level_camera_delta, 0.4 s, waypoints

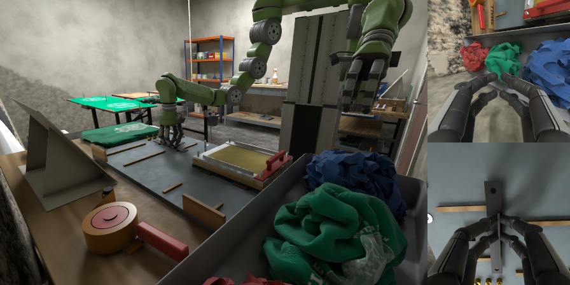R -185 312 861, 0 100 1, -66 0 -76, 0, tips 18 -8 146, 18 9 146, -18 9 146, -18 -8 146. L 307 75 449, -42 77 -49, 50 64 58, 3, tips 18 10 147, 18 -9 147, -18 -9 147, -18 9 147. Base. Camera 356, 0 33 94, 100 1 0

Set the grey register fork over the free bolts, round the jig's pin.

R500476500500500500499t500524486i500465478m500466478r500533478 L500500500500500500501t500500499i500500500m500500500r500501500 B500500500
